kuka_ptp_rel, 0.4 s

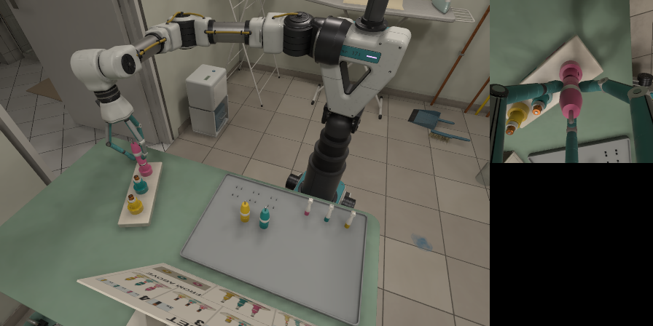R joints 86 74 -73 94 96 -94 -124, 554 -501 103, 0 16 -99, -81 58 10, 21, tips 0 -19 198, 14 9 198, -13 8 198. Torso joints 268. Base. Camera 912 95 704, -60 -35 -72, -51 86 1

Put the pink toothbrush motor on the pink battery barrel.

PTP_REL {A1 -0.12, A2 -0.58, A3 -1.00, A4 3.76, A5 -5.01, A6 -0.79, A7 3.91}
GRIP(6.2)
SET_thumb({thumb_x 0.0, thumb_y -1.1, thumb_z 0.6})
SET_index({index_x -0.5, index_y -1.2, index_z -0.5})
SET_middle({middle_x -1.3, middle_y -1.4, middle_z -0.8})
